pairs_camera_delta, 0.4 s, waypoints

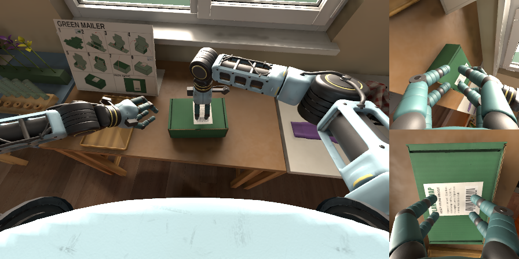R 27 -83 642, 0 45 89, 1 89 -45, 59, tips 19 -38 131, 19 37 131, -19 37 131, -19 -38 131. L -157 -62 558, 50 -18 85, 45 -79 -42, 13, tips 19 14 131, 19 -15 131, -19 -15 131, -19 14 131. Base. Head 0 62. Camera 1412, 0 -47 -88

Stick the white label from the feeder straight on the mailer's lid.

R: position x=+0 y=+1 z=+2 rotation rx=+0.0 ry=-0.1 rz=+0.0 grip=+1 thumb thumb_x=+0 thumb_y=+0 thumb_z=+0 index index_x=+0 index_y=+0 index_z=+0 middle middle_x=+0 middle_y=+0 middle_z=+0 ring ring_x=+0 ring_y=+0 ring_z=+0 | L: grip=+1 thumb thumb_x=+0 thumb_y=+1 thumb_z=+0 index index_x=+0 index_y=+0 index_z=+0 middle middle_x=+0 middle_y=+0 middle_z=+0 ring ring_x=+0 ring_y=+0 ring_z=+0 | base forward=+0 left=+0 turn_left=+0.0 | head pan=-0.1 tilt=-0.1
